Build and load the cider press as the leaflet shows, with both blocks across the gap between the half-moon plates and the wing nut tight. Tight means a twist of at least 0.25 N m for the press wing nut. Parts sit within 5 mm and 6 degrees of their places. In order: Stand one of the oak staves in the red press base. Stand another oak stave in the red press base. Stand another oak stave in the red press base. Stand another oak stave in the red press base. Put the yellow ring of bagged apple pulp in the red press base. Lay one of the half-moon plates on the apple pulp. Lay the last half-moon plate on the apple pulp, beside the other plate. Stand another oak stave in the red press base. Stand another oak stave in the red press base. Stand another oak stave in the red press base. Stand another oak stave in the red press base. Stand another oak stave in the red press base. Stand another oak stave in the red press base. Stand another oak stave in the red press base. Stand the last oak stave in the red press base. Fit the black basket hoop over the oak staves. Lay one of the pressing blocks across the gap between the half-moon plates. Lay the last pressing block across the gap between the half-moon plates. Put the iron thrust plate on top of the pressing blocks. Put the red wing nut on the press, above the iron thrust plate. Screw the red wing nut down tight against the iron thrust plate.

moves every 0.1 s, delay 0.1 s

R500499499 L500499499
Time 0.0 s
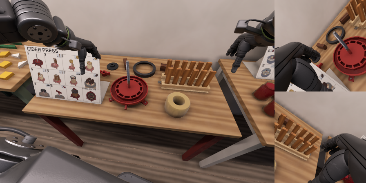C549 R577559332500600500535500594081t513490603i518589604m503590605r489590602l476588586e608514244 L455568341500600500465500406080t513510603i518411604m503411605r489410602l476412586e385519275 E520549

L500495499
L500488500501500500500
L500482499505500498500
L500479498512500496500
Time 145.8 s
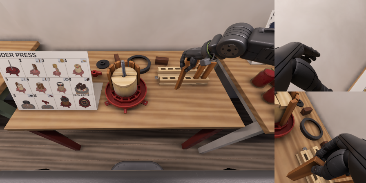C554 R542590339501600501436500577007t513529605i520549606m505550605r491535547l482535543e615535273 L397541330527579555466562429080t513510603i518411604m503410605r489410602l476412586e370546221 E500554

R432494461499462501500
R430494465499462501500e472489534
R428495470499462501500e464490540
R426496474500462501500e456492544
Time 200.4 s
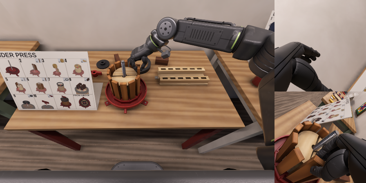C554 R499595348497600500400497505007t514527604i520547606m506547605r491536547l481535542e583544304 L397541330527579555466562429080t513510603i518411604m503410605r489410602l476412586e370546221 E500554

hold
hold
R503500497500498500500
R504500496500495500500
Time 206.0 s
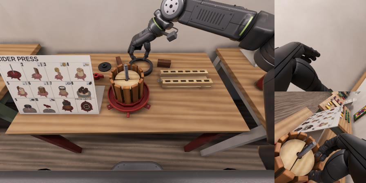C554 R500580348496600498400496501028t512519605i520559605m506560605r491534555l481534549e579539308 L397541331527579556466562429080t513510603i518411604m503410605r489410602l476412586e367546224 E500554

B548535501
B546534501
B541530500
R503498497500500500500 B533524500
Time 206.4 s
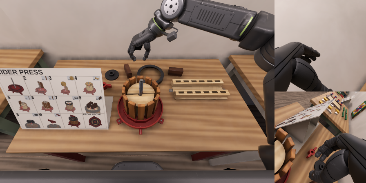C554 R500581348496600498400496501028t512519605i520559605m506560605r491534555l481534549e582539305 L397542330527579555466562429080t513510603i518411604m503410605r489410602l476412586e369546222 E500554

B522516500
B511507500
hold
hold
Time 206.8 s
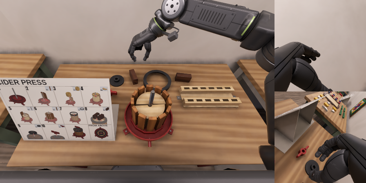C554 R501580347496600497400497501028t512519605i520559605m506560605r491534555l481534549e584539302 L398542329527579555466562429080t513510603i518411604m503410605r489410602l476412586e371546219 E500554

hold
R498501501
hold
hold
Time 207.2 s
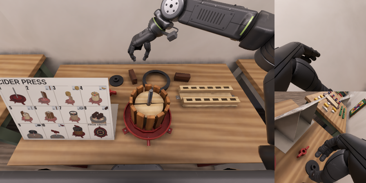C554 R500580348496600497400496501028t512519605i520559605m506560605r491534555l481534549e582539304 L397542330527579555466562429080t513510603i518411604m503410605r489410602l476412586e370546221 E500554

hold
hold
hold
hold
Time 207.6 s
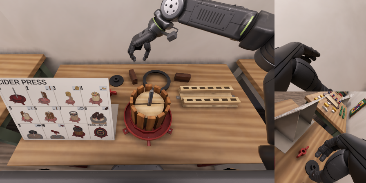C554 R500580348496600498400496501028t512519605i520559605m506560605r491534555l481534549e582539304 L397542330527579556466562429080t513510603i518411604m503410605r489410602l476412586e370546221 E500554

R503509501500497499500t500498500i500502500m500502500
R507520503500493498500t500495500i500505500m500505500
R512535506501485495500
R515548508502478492500
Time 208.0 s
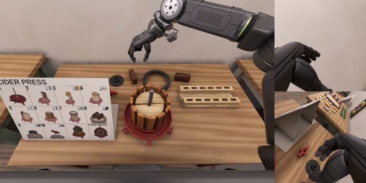C554 R502584349498600497400498496034t512516605i520563605m506563605r491534555l481534549e581542305 L397542330527579555466562429080t513510603i518411604m503410605r489410602l476412586e370546221 E500554

R518558510504471490500e474525512
R519565511505467489500e470526511 Le500499500
R520567511506464489500e466519511
R521567510507464489500e464517510
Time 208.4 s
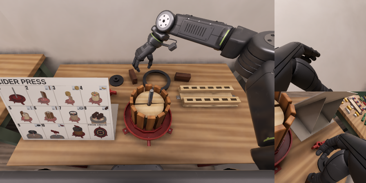C554 R508606353510599503409510460038t512514605i520564605m506564605r491534555l481534549e572550308 L397541330527579555466562429080t513510603i518411604m503410605r489410602l476412586e370546220 E500554

R520564510508467490500e467518507
R518558509508472492500e472522505
R513548506506481494500e479522502
R508535503e485518501
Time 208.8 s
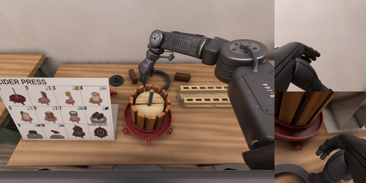C554 R514624356516598514427521435038t512514605i520564605m506565605r491534555l481534549e563557310 L397541330527579555466562429080t513510603i518411604m503410605r489410602l476412586e370546220 E500554

R504521500e492512500
R502509499501498500500e496506500
Re498503500
R501500499
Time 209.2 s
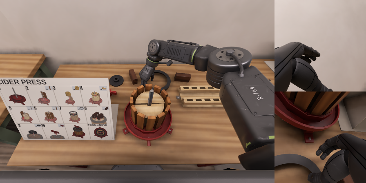C554 R515631357517597517432524431038t512514605i520564605m506565605r491534555l481534549e562560310 L397541330527579555466562429080t513510603i518411604m503410605r489410602l476412586e370546220 E500554

hold
hold
R501506499500501500500
R502514499
